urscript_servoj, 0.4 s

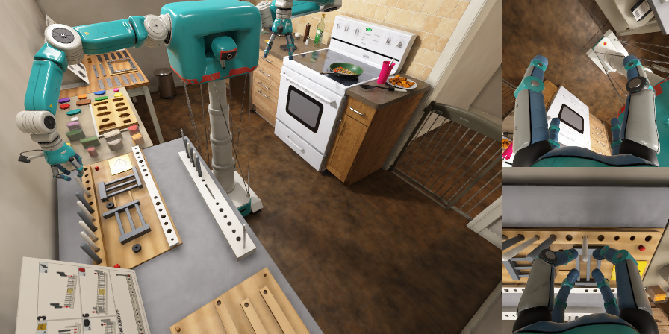R joints 36 92 -74 62 -64 59 17, 311 -734 161, 0 -1 -100, -70 72 0, 33, tips 0 -24 123, 23 0 123, 0 23 123, -23 0 123. L joints 97 57 -63 122 -67 96 -2, 330 151 445, 0 0 -100, 0 -100 0, 126, tips 0 73 123, 73 0 123, 0 -73 123, -73 0 123. Torso joints 664. Base. Camera 1138 -526 764, -60 41 -69, 54 84 3
servoj([0.6233, 1.6086, -1.2862, 1.0740, -1.1224, 1.0223, 0.2966]) # right
rq_move(187) # right
set_thumb([0.000, -0.024, 0.123]) # right
set_index([0.023, 0.000, 0.123]) # right
set_middle([0.000, 0.023, 0.123]) # right
set_ring([-0.023, 0.000, 0.123]) # right
servoj([1.6845, 0.9930, -1.0930, 2.1262, -1.1699, 1.6799, -0.0299]) # left
rq_move(0) # left
set_thumb([0.000, 0.073, 0.123]) # left
set_index([0.073, 0.000, 0.123]) # left
set_middle([0.000, -0.073, 0.123]) # left
set_ring([-0.073, 0.000, 0.123]) # left
set_torso([0.664])
set_base([0.000, 0.000, 0.0000])

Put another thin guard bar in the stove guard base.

servoj([0.6084, 1.5465, -1.2931, 1.0138, -1.1269, 1.0081, 0.2832]) # right
rq_move(239) # right
set_thumb([0.000, -0.010, 0.123]) # right
set_index([0.011, 0.000, 0.123]) # right
set_middle([0.000, 0.010, 0.123]) # right
set_ring([-0.010, 0.000, 0.123]) # right
set_base([0.000, 0.000, 0.0001])
